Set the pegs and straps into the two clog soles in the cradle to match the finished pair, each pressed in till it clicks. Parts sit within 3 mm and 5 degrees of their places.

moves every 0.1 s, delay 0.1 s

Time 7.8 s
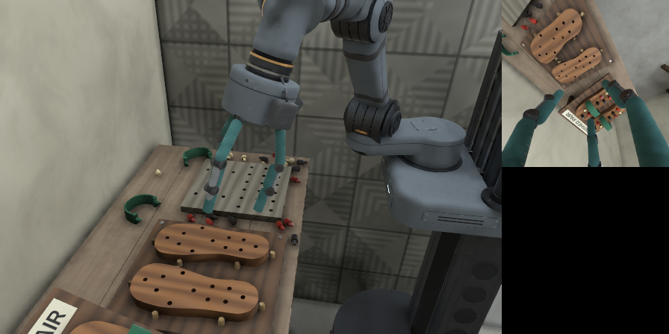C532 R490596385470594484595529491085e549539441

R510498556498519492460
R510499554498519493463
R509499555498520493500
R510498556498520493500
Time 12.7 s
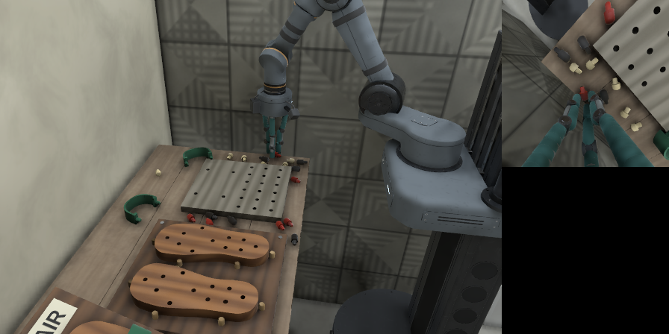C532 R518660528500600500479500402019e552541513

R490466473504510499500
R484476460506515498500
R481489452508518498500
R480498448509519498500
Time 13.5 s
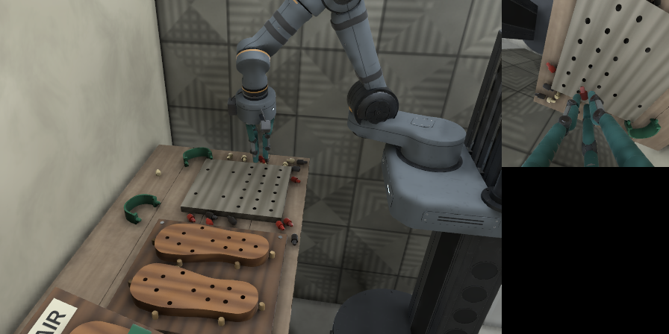C532 R505646496506598519442519421019e546537484

R480501448509519503500
R480500448510519503500
R480501448510518503500
R480501449510517504500
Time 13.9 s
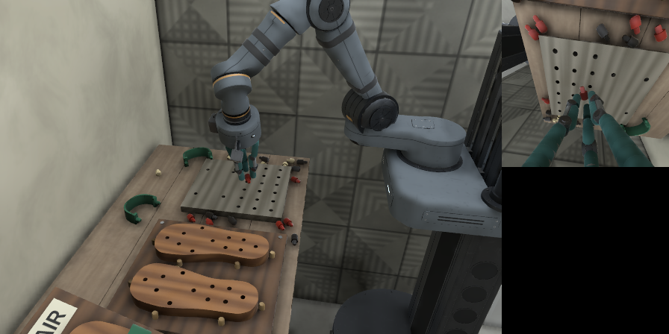C532 R497647476510595529423526441019e534542464

R481501450510517505500
R481501450510517506500
R481502452510516506500
R485508462508512505500
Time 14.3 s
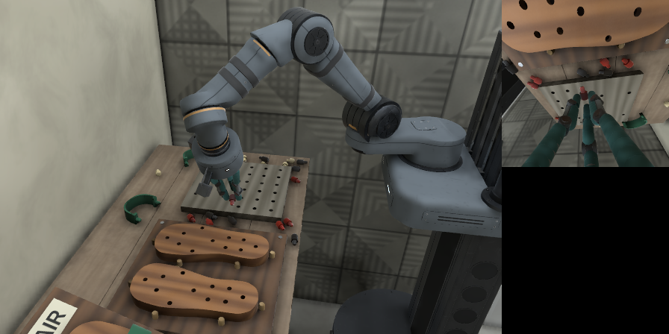C532 R487647451514590541408528472019e523553443

R490514475506508503500
R494516489503504502500
R497515497
R500509500
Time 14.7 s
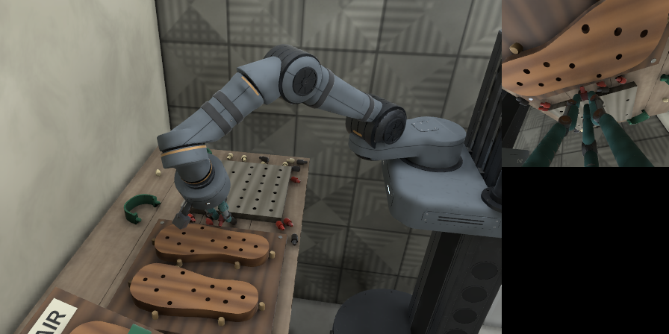C532 R482652439517586548404526487019e518565430

hold
hold
hold
hold
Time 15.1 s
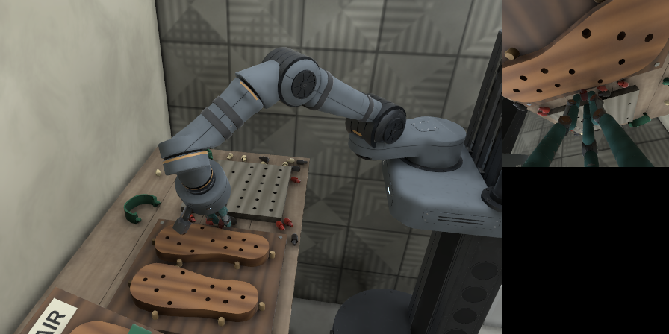C532 R482654439516586548404525487019e517565430

R498499497
R497498494
R498497494498500501500
R498495496495500502500
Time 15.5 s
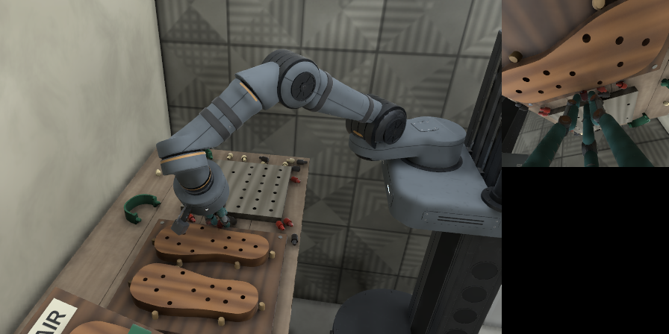C532 R482654438516587548404525487019e517566429

R498493496488500504500
R498494495483500506500
R499495496482501506500
R499496496485501505500
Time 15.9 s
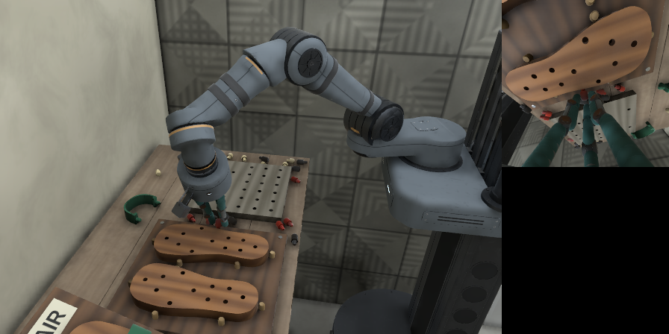C532 R481651436509595531403515483020e521558436

R499492498491500503500
R501487498497498500500
R508487489503491499500
R513490479506485500500
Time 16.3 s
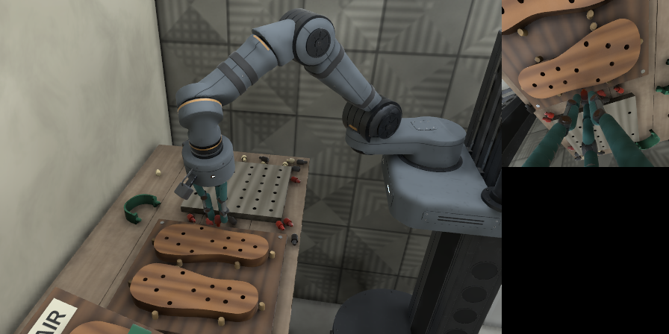C532 R481647435506598520403510480019e525551444

R516497475507484499500
R513503479506487499500
R507504489
R502502497
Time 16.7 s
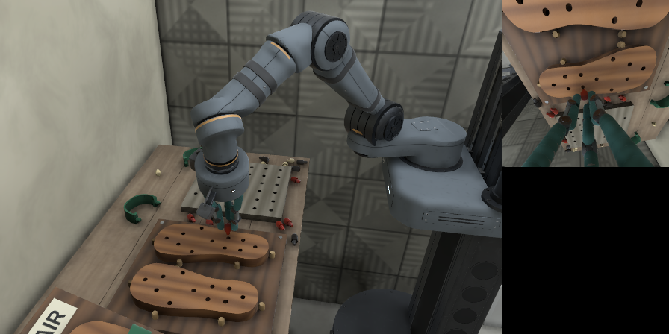C532 R487646426502596529409513462019e530551435

hold
hold
hold
R499502500499499500495
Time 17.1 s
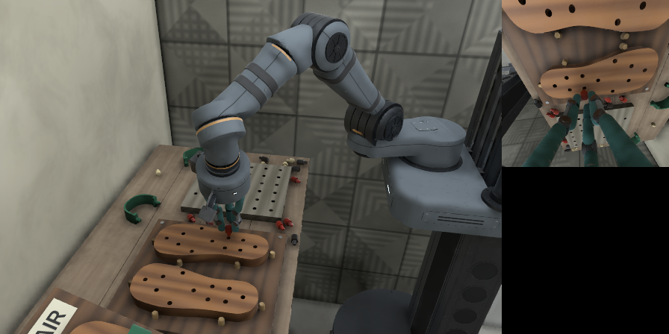C532 R487646425501596530409513461019e530551434

R499505500497499500500
R499506502
R500505503
R500505502
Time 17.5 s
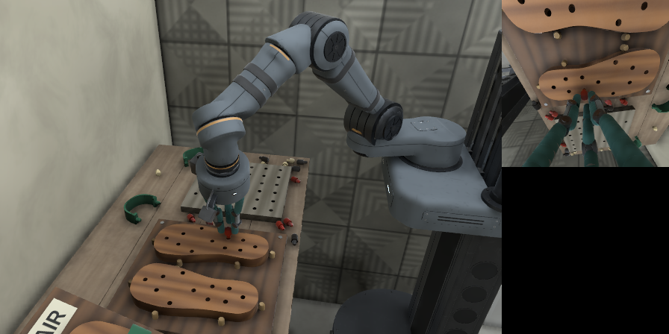C532 R487648425501596527409513460019e529551435

R500504500
R500502499
hold
hold
R500504499500500500492
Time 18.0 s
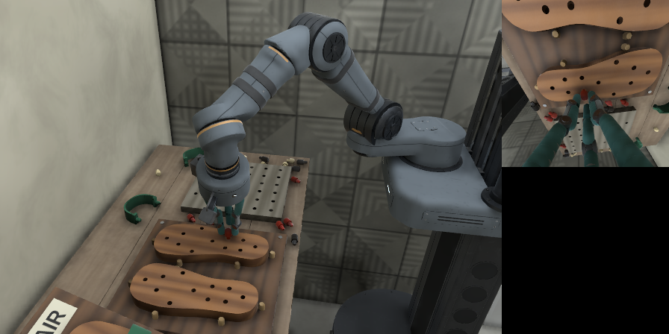C532 R487650426501596527409512460019e529551435

R500508499
R500510499
R500510499
hold
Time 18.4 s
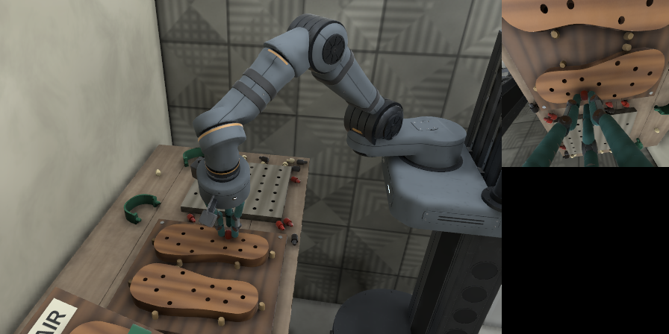C532 R487651426501596528409512460019e529552434

R500507500
hold
hold
R500503500
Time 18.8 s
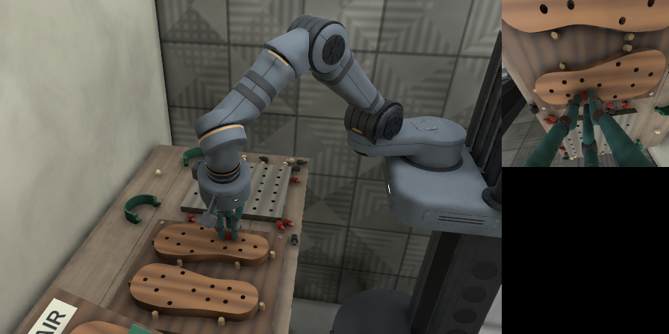C532 R487652426500596527409512460019e528552434

R500501500500500500510
R500500500
hold
hold
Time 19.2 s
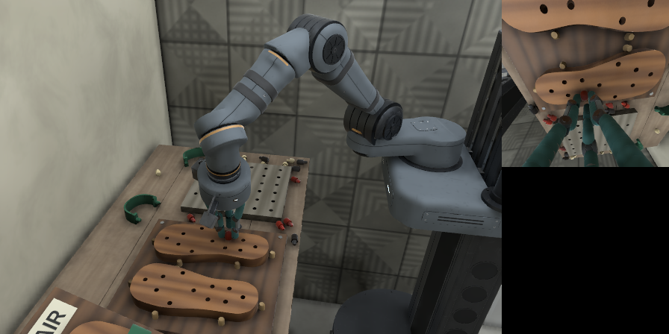C532 R487652426500596527409512460019e529552434

hold
hold
R500498500
R500489501
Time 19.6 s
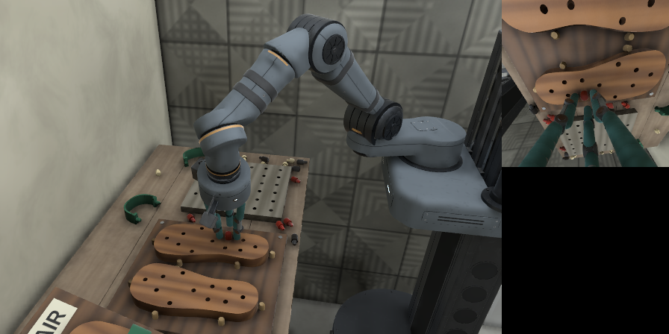C532 R487652426500596527409512460029e529552434

R500481504
R502482522498499500500
R503488541496497499500
R503495555495497499500
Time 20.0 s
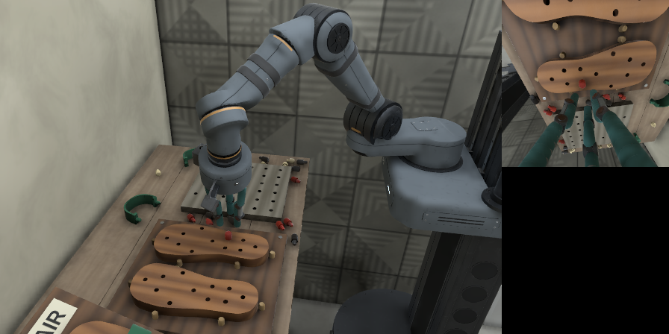C532 R487645432500597526410511458029e531548439

R504498559495497499500e509487550
R505500559495496499500
R505500559495496499500
R504500559495497499500
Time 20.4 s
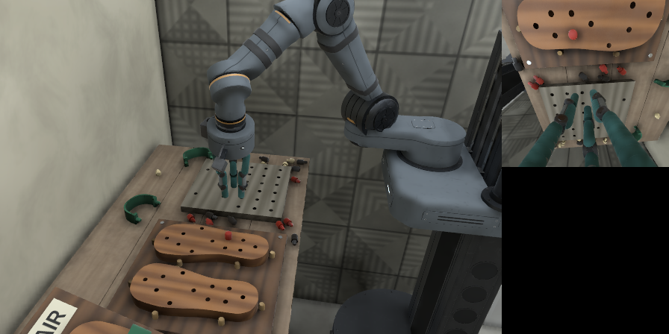C532 R489644457500598518413508452029e536542460

R504500558495497499500
R504500559495497499500
R504500559495497499500
R504502559496497500500
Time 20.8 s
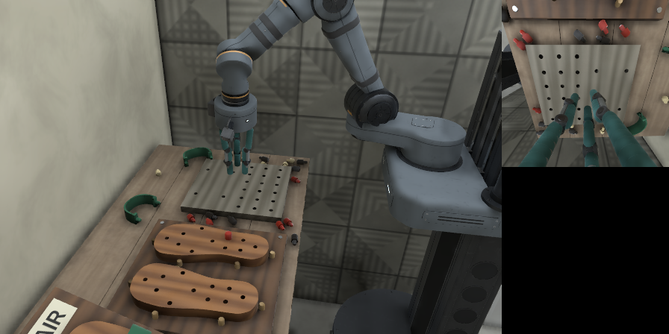C532 R491644479500599511415506448029e540539478

R504504557496497500500
R504507555496497500500
R503510552497497500500
R503512548498498500500
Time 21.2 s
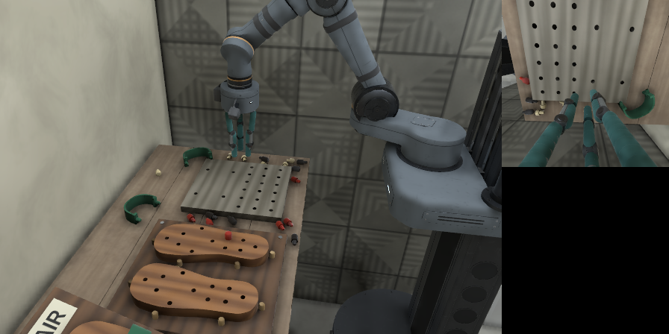C532 R493646507500600503417502444029e542540494

R503512543498499500500
R503511534499499500500
R502508524
R501504512
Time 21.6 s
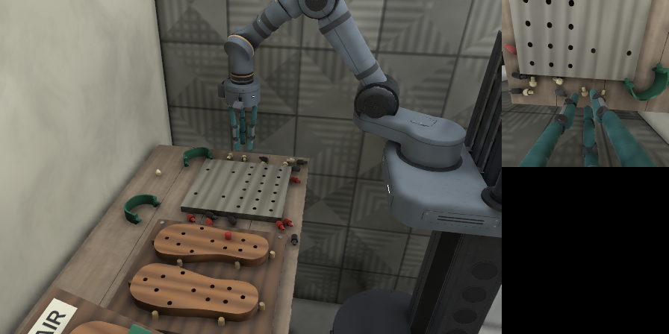C532 R495652524501600500419501442029e540544506

hold
hold
hold
hold
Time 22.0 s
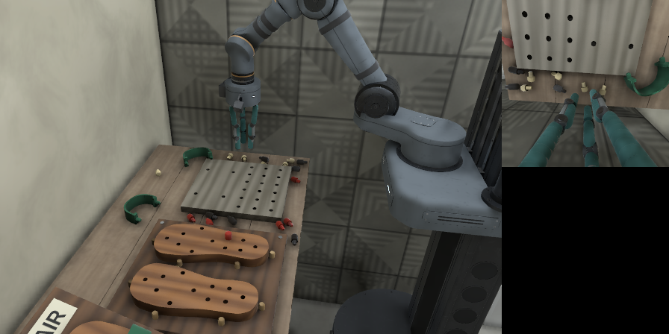C532 R495652526500600501419501442029e540545508

R499512500499498500500
R499522501499497500500
R500524501500498500500
R500518500
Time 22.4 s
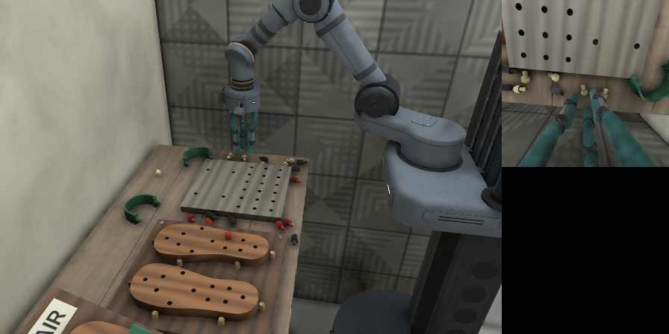C532 R495658526501600500420500440029e538547509

R501509500
R500503500500500501488
hold
hold
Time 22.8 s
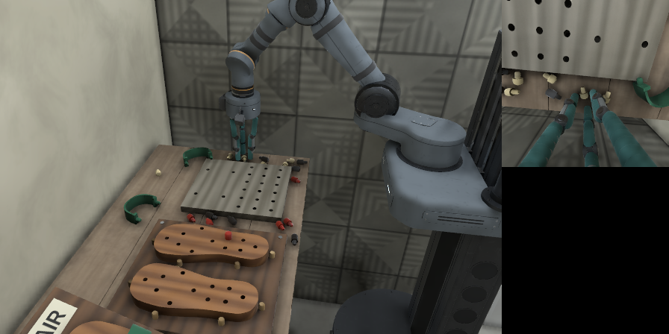C532 R495662526500600500420500439029e536549510

hold
R500498500
R500488499
R499476496501500500500
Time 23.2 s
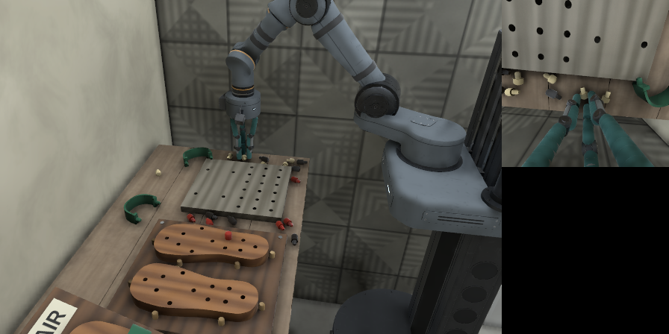C532 R495661526500600500420500439019e536548510

R498468483503502499500
R496467469505505498500
R493478454507507497500
R492491447509508497500
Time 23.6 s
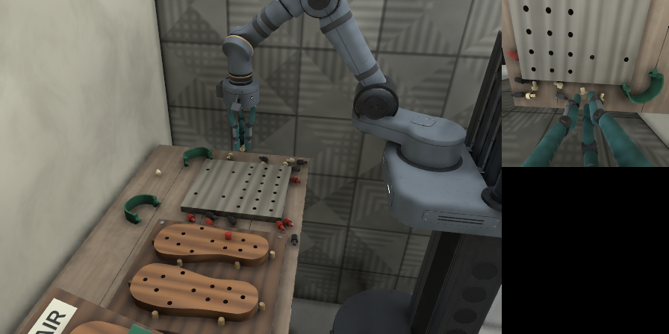C532 R493648517501600506417504444019e541543502

R492498443510508497500
R492500442510508498500e485504456
R492500444509508498500
R493500444509509498500
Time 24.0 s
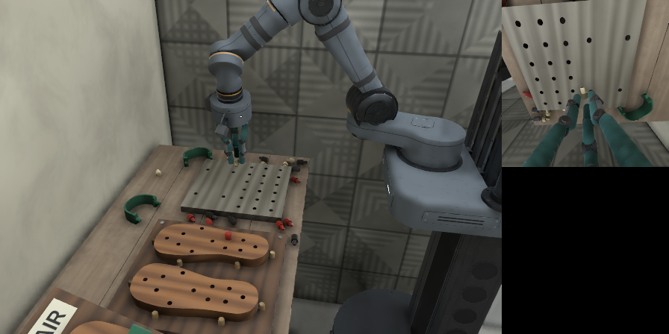C532 R490647492506598520412514455019e536542483

R492501443510509499500
R492501442510508500500
R492501444510508500500
R492501445510508500500
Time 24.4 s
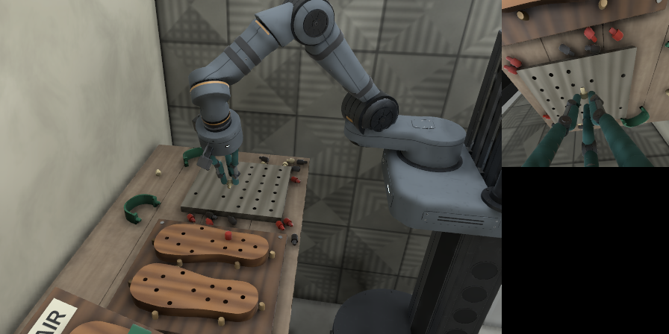C532 R486647468511594533407521470019e528547462

R492501444510507500500
R493502446510507500500
R494507457508506501500
R496513470505504501500
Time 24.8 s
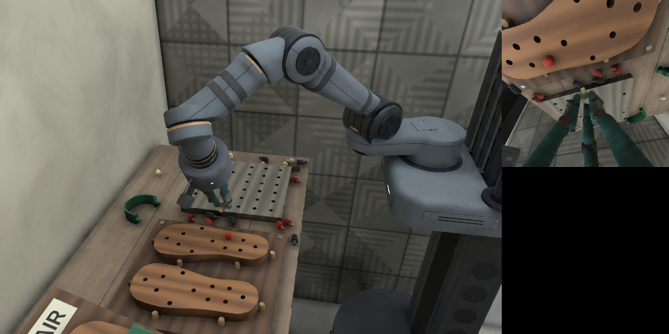C532 R483647444515588545404525484019e520558439

R498516486
R499516496
R499510500500500500500
hold
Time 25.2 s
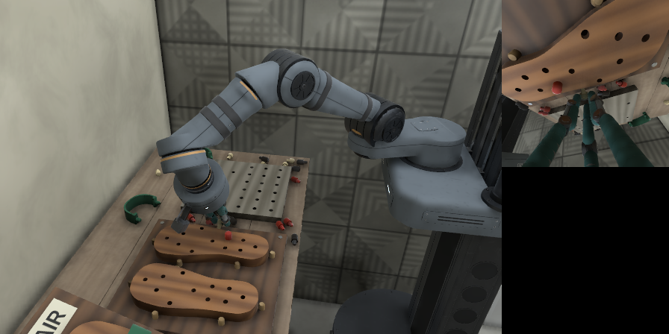C532 R482654439516586547404525487019e517566430

R500500500
hold
hold
hold
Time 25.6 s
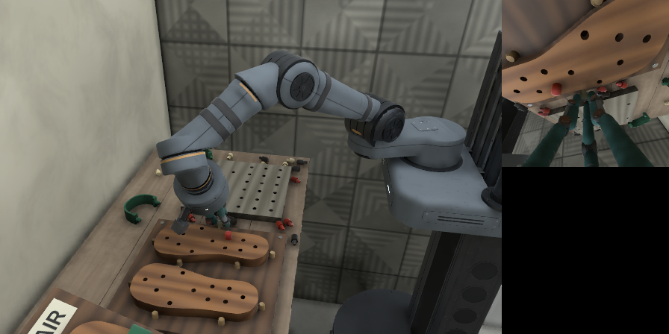C532 R482654439516586548404525488019e517567430

hold
R499500497
R498499494
R498497494498500501500
R499495496494500502500
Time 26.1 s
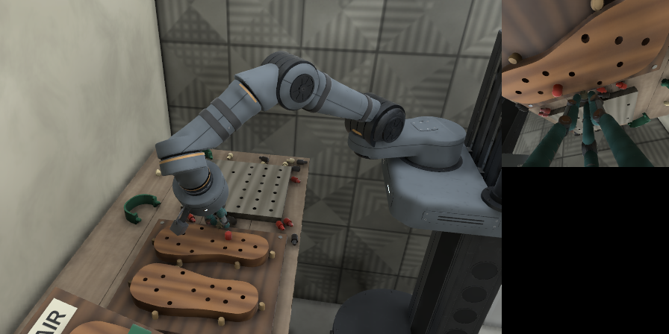C532 R481654438516587547404525488019e517567429

R499494496488499504500
R499495496484500506500
R499496496484500506500
R499496496487500504500
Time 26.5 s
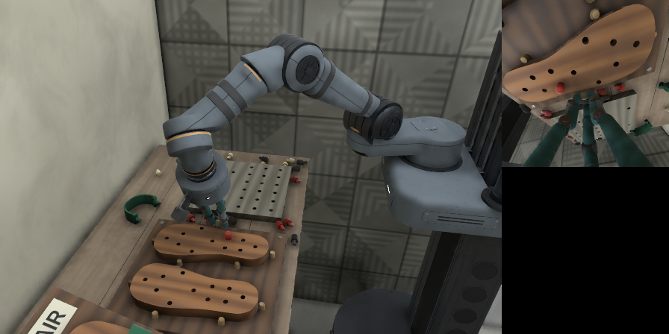C532 R481652436511593534403517484019e520559437

R499492497492500502500
R501487499497502500500
R506483496500509500500
R512484492500519500500
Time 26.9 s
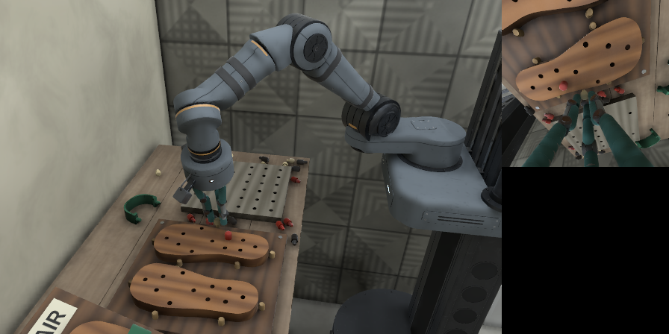C532 R481648435507597522402511483019e524553444

R518487486500530499500
R523491482501538498500
R524499480502538498500
R522507482503534498500
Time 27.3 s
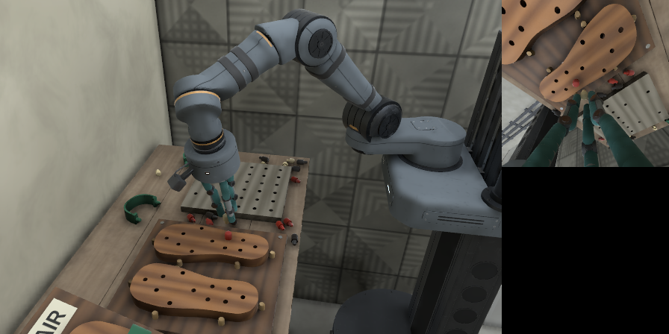C532 R487643431514597518402511516019e526551442

R517511487502524498500
R512512491501513498500
R506508495500505499500
R502503498500502500500
